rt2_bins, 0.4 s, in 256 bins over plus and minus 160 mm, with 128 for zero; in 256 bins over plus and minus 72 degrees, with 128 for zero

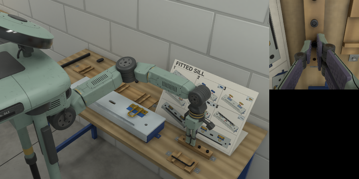R 646 -389 43, 0 0 -100, -99 -13 0, 10. Base. Camera -156 -898 976, 54 60 -59, 75 -67 1

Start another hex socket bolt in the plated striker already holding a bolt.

0 128 129 149 128 128 129 255 128 128 128
